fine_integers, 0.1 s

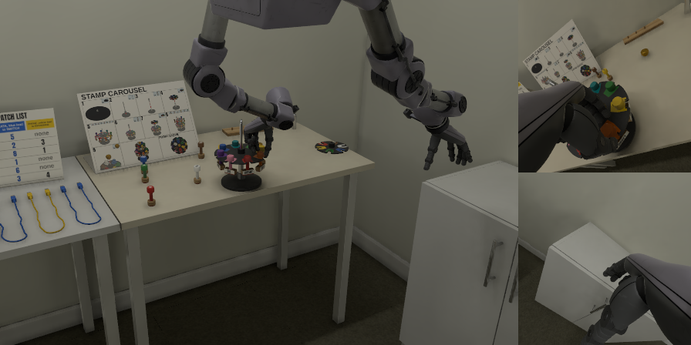R 604 16 991, 0 0 -100, 100 0 0, 96, tips 15 -12 123, 26 105 124, 5 106 125, -16 106 122, -40 102 103. L 251 473 937, 3 -1 -100, 24 -97 2, 34, tips 15 -22 125, 23 -71 125, 5 -71 125, -11 -40 66, -27 -38 59. Base. Camera -594 -994 1608, 45 79 -41, 87 -49 1
60410,1621,99090,22213,22214,-2,9600,1502,-1205,12306,2592,10544,12443,500,10634,12532,-1610,10619,12174,-3972,10203,10318,25115,47309,93750,31013,3704,510,3401,1507,-2235,12457,2269,-7146,12500,500,-7126,12493,-1130,-4001,6590,-2704,-3753,5899,0,0,0

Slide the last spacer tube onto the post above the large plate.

60398,1655,99090,22214,22217,-2,9600,1499,-1201,12307,2592,10539,12445,500,10631,12533,-1610,10615,12175,-3972,10200,10320,26497,47482,96250,31027,3569,508,3098,1507,-2535,12357,2269,-7046,12500,500,-7025,12493,-1139,-4041,6546,-2733,-3758,5879,-12,18,1
